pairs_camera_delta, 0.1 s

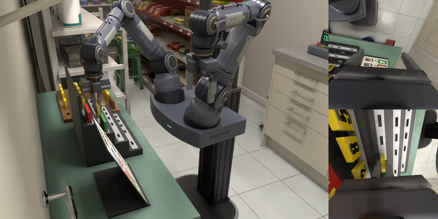R -276 -16 1247, 0 89 45, 92 -18 35, 11. L 116 -56 991, 0 89 45, 49 39 -78, 110. Base. Camera 724, 0 -89 -45

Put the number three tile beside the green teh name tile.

R: position x=+1 y=+8 z=+4 grip=-11 | L: position x=+0 y=+0 z=+0 | base forward=+0 left=+0 turn_left=+0.0
